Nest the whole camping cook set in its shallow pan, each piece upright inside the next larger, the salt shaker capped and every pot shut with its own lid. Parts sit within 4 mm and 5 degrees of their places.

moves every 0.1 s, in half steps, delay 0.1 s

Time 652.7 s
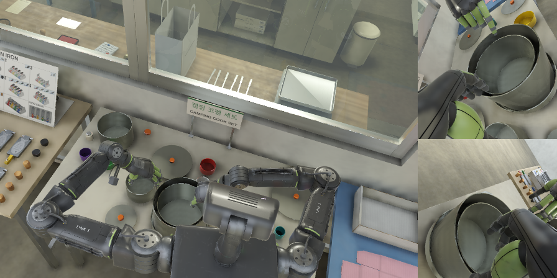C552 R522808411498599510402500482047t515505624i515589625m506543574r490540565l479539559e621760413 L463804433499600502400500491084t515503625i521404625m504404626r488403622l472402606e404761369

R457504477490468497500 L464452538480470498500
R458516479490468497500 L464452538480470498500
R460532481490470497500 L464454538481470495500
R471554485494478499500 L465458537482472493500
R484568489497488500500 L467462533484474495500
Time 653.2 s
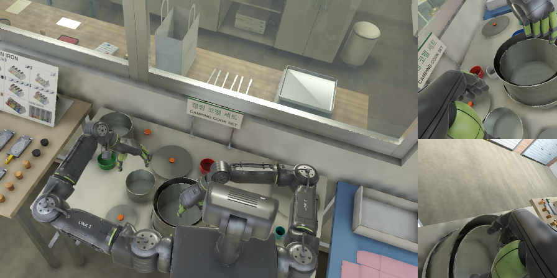C552 R510816406499600501410500456047t515504624i515590625m506544575r490540566l478539560e606767417 L452793443507598484407501464084t515503625i521404625m504404626r488403622l472402606e407759376

R495560494e486532498 L476470524486480495500
R502542496500498500500 L484478515492486496500
R502520493 L495488506
R500504490 L500494500
R500498490
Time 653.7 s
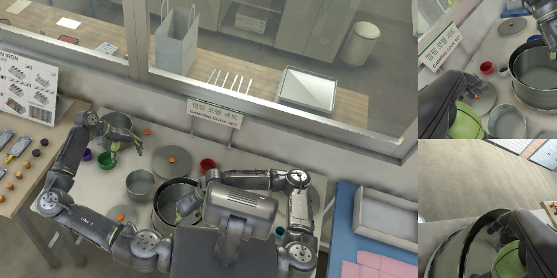C552 R509826404500600501411500453047t515504624i515589625m506544575r490540566l478539560e605773417 L449788448512597478411500454084t515503625i521404625m504404626r488403622l472402606e408759379

R500498490
R501498492
R502498496
R504498502
R505498506
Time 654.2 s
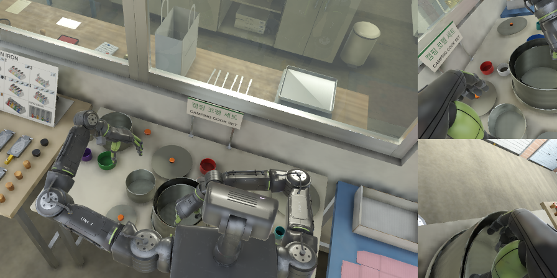C552 R509826404500600501412500453047t515504624i515590625m506544575r490540566l478539560e605773417 L448788447512597478411500454084t515503625i521404625m504404626r488403622l472402606e408759379

R504498505
hold
hold
R502494499
R502480499
R500462497
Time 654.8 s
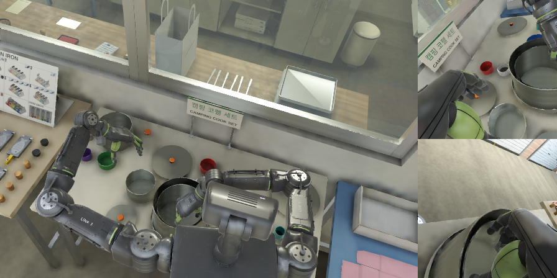C552 R509825405500600501411500454047t515504624i515590625m506544575r490540566l478539560e605772417 L448788448512597478411500454084t515503625i521404625m504404626r488403622l472402606e408759379

R502444496
R503434498
R502442499
R502458499e495470504
R502476496e497482502
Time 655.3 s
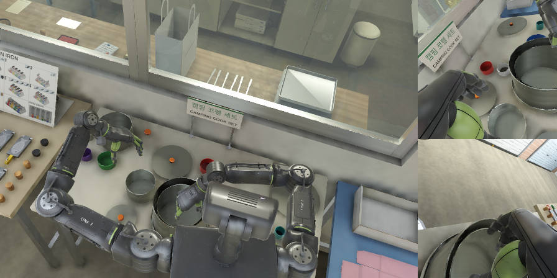C552 R509811404499600501411500453047t515504624i515590625m506544575r490540566l478539560e605764418 L448788447512597478411500454084t515503625i521404625m504404626r488403622l472402606e408759379

hold
hold
R502498499
hold
Rt500498500i500502500m500500503r500500501
Rt500493501i502508501m499502520r500498512l501499504
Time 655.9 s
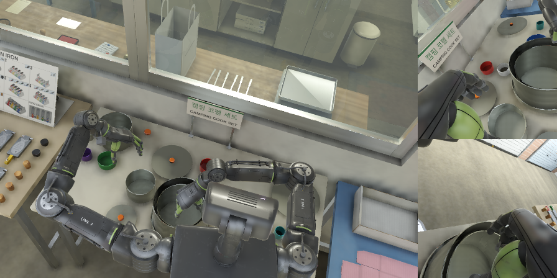C552 R509809404500600501412500453048t515504624i515590625m506544575r490540566l478539560e605764418 L448788448512597478411500454084t515503625i521404625m504404626r488403622l472402606e408759379

Rt500488500i504513500m498522542r499507537l501500525
Rt500487498i505512498m498555544r497542553l497524545
Rt500491498i504507498m499553528r498568540l492558539
Rm500538508l492562516
Rm500517500r500525500l496537497
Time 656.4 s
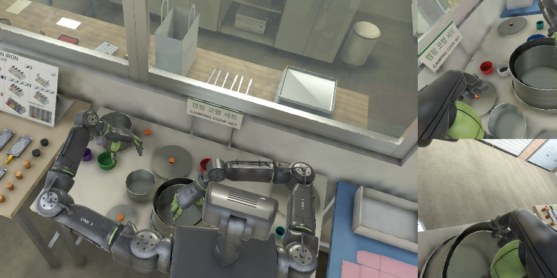C552 R509809404500600501412500453096t515488623i521601626m504598626r487598624l472589609e605764418 L448788448512597478411500454084t515503625i521404625m504404626r488403622l472402606e408759379

Rr500508498l500514494
Rl500506497
Rl501503498
Rl500502499 B501503500
Rr500501500 B504509500
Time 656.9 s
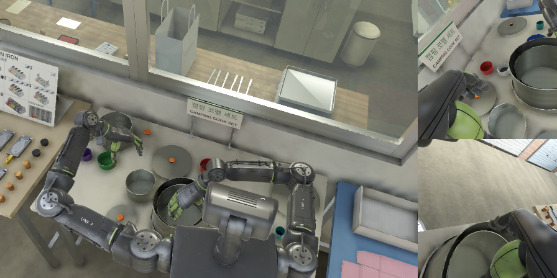C552 R509809404499600501412500453096t515488623i521601626m504606625r487606622l472603603e604764418 L448788448512597478411500454084t515503625i521404625m504404626r488403622l472402606e408759379

B507517500
B511525500
B514532500
B517539500
B519545500
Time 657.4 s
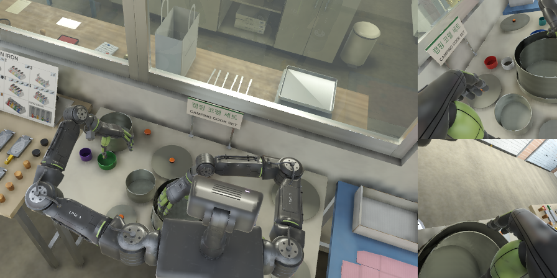C552 R495809412499600501412500453096t515488623i521601626m504606625r487607622l472605602e590764425 L434788455512597478411500454084t515503625i521404625m504404626r488403622l472402606e394759386

B521549500
B522552500
B523554500
B524556500
B524556500
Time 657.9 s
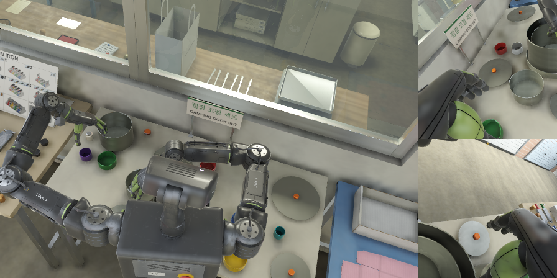C552 R470809423500600501412500453096t515488623i521601626m504606625r487607622l472605602e568764436 L409788467512597478411500454084t515503625i521404625m504404626r488403622l472402606e372759397

B524555500
B523553500
B521549500
R505498496 B519544499
B517538499
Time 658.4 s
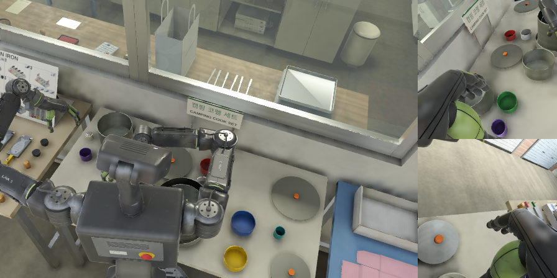C552 R439809439500600501411500454096t515488623i521601626m504606625r487607622l472605602e535764452 L378788482512597478411501454084t515503625i521404625m504404626r488403622l472402606e338759413

B514532500
B510526500
B507518500
B504510500
hold
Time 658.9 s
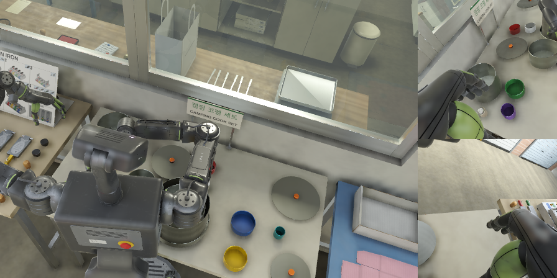C552 R427809444500600501411500454096t515488623i521601626m504606625r487607622l472605602e523764458 L366788488512597478411501454084t515503625i521404625m504404626r488403622l472402606e326759419

hold
hold
hold
hold
hold
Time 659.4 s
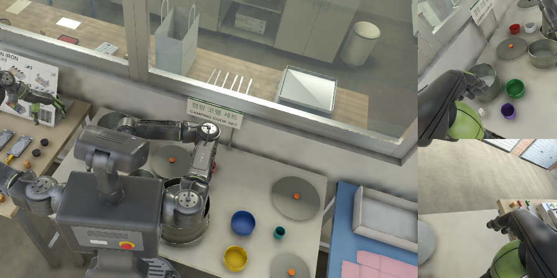C552 R428809444500600501411500454096t515488623i521601626m504606625r487607622l472605602e523764458 L367788487512597478411500454084t515503625i521404625m504404626r488403622l472402606e326759419

hold
hold
hold
hold
R505498516503504500500t500515501i500492500m500490500r500489500l501492504 L509504508502504503500t500490500i500511500m500510500r500510500l500509503
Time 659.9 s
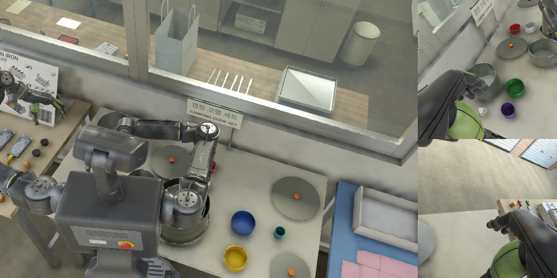C552 R427809444500600501411500454096t515488623i521601626m504606625r487607622l472605602e523764458 L367788487512597478411500454084t515503625i521404625m504404626r488403622l472402606e326759419

R511498540504510499500t500516501i500491500m500488500r500488500l501491505 L518510519506510505500t500489500i500512500m500511500r500511500l500511503
R517498565504514499500t500514501i500491500m500489500r500489500 L529516531509516508500t500490500i500505500m500510500r500509500
R520498581507518499500t500509500i500492499m500488500r500489500l500493503 L538522539510520510500t500497500i500503500
R523500591509522498500i500492500m500490500r500489500l500492503e513490497 L543526545513522510500t500499500i500503500m500501500
R522500594509522498500t500511500i500497500m500498500r500495500l500495502e503486500 L544530547516524511500t501487499i500510499m500503499
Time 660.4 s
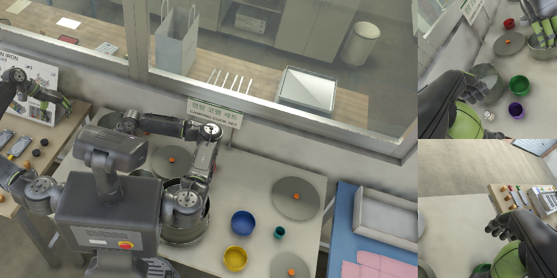C552 R431810463501600506406503467064t515508625i521587626m504587625r487588622l472592608e526763457 L374794497502599485405497468062t515492625i521415625m504415626r488414622l472414609e332760430

R521502595509520498500t500502500i500497500m500497500r500497500l500495501 L541532547516524511500t500496500i500502500m500502499
R521504595510522497500t501512499i500493499m500496499 L541534547517524509500t500501500i500497500m501500500
R521504595509522495500t500497500i500498500m500497500 L542532548517526509500m500498500
R522506594509522495500i500501500 L542536548516526508500
R522510594509520495500e476500506 L542538548518526507500
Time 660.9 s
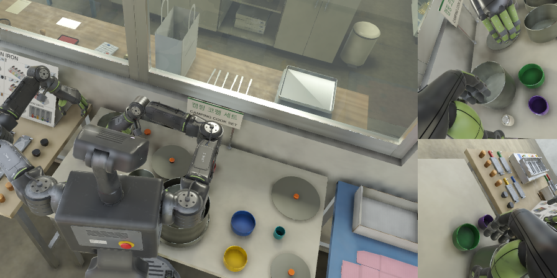C552 R437811490506599513401508487056t515512625i521583626m504584625r488585622l472587609e525762457 L384804512491600500401491490059t515490625i521416625m504416625r488415622l472414609e343764443

R522512594508520497500e474498505 L542542548519524505500
R521516592508522497500 L541546547519524505500
R519522589509520495500 L539552543516526505500
R516534579509518495500 L534556537515522503500e549516530
R515544565508514497500 L526558528512514503500
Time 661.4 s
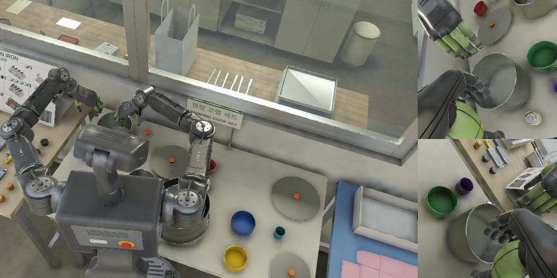C552 R442817516513598517401512507059t515510625i521584625m504584625r488585622l472587609e516764459 L394818526489598518402487512060t515490625i521416625m504415625r488415622l472414609e356768452

R510544535504508499500 L513546513508508501500
R505538509 L506532501
R500520497 L502514496
R501504494502500499500
hold
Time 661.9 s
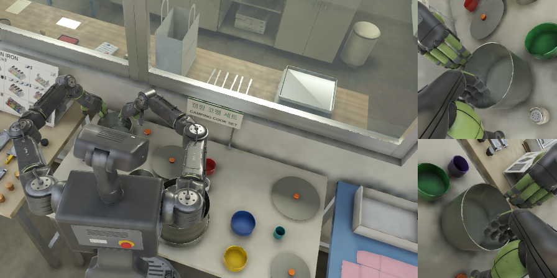C552 R443826521514597518401513511059t515510625i521584625m504584625r488585622l472587609e512768459 L395827528489597522402486515060t515490625i521416625m504415625r488415622l472414609e359772453

hold
hold
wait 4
R505512491 L504514492
R507530487 L506534488
R507542489 L504546489
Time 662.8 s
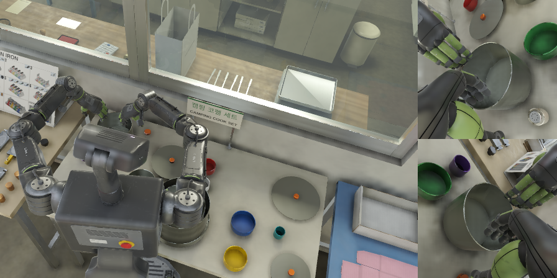C552 R443829520515597518401513511059t515510625i521584625m504584625r488585622l472587609e514770458 L396830527489597522402486515060t515490625i521416625m504415625r488415622l472414609e358774452

R506544495e493518498 L498546494
R512536496e498518497 L489536499
R521522494500500500500e508516497 L483522501
R525510493e513510497 L483508501500500500500
R524502494e514502499 L483500498
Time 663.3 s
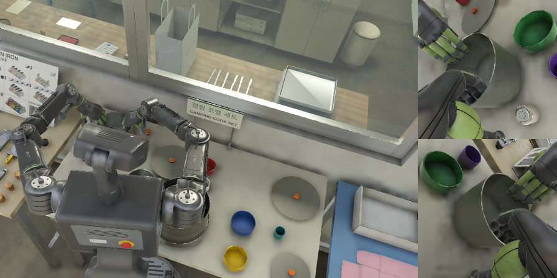C552 R447837519514597518401513510060t515510625i521585625m504585626r487586622l472587609e516774457 L393839527489597522402486515060t515490625i521415625m504415625r488414622l472412609e360777452

R516498495 L487496500r500501500
Rr500497500 Li500502500r500503500l500503501
Ri500496500 Lm500502500r500504500
Rm500497499r500495500l500497501 Li500503500r500505500l500505502
R512496499i501495500m500496499 L493494498i500504500m501503500r500506499l500506502
R512486499i501494500r500494499l500496501 L493484498r500507499
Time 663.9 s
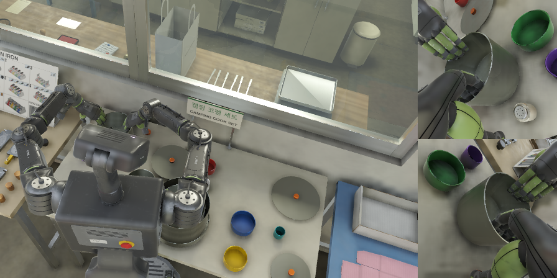C552 R447837519514597518401512510062t515510625i521587625m504586625r487588622l473589609e517773457 L392839527490597522402486516062t515490625i521414625m504414625r488412622l473410609e360777452

R512472499i501494500 L492472499i500504500
R512458499i500493500m500496500r501494499l499496501 L490454497i500504500m500503500r500507500l499506501
R512448499m500496500r501494500 L490446497i500505500
R512450499i500493500m500496500r501493500 L489446499m500503500r500507500l499506501
R512460499r500493500 L489458499m500503500r500507500
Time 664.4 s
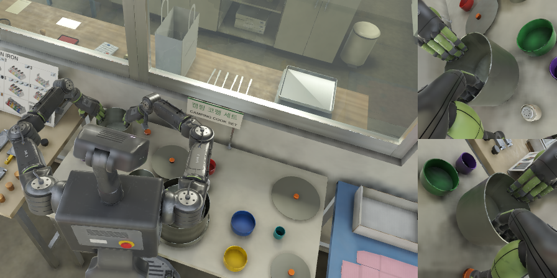C552 R447827519514597519401512510061t515510625i521586625m504585625r488586621l473588609e519768458 L392829527490597522402486516061t515490625i521415625m504415625r487414621l473412609e358773452

R513476500i500493500m500495499l499496500 L490474500m500503500r500508500l499506502
Ri500492500r500493500 L490488500i499505501
hold
Ri501492500l500496501
Rm501496500l499497501 Li500505500r500508499l499506501
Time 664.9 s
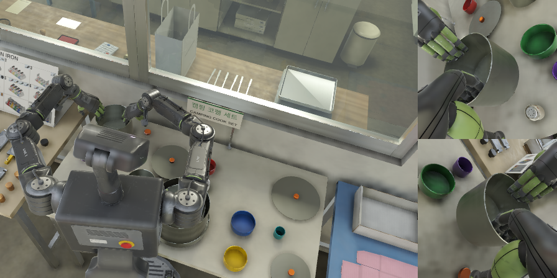C552 R447824519514597519401512509060t515510625i521585625m504584625r487585621l473586609e519767458 L393826527490597522402486517060t515490625i520415626m504416626r487414622l472413610e357772452

Rr500493500 B500500499
Rl499497501 B497500493
Li501505499r501508499 B492501480
B487501465
Ri500492500 Ll499505500 B483502452
B478502442
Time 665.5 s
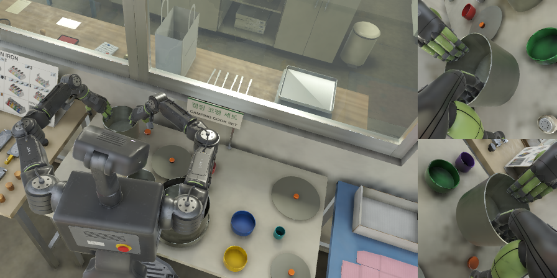C552 R460824514515597517403512519060t515510625i521585625m504584625r487585622l473586609e526767446 L407826527492597522404487526059t515490625i521416625m504416625r488415621l473413609e364772456

B475503434
R514500495 Ll499506501 B474503429
Ll499505501 B474503427
Lm500501499 B474503429
Ri501491500m500497499r501493499l499498501 Ll499506502 B475503434
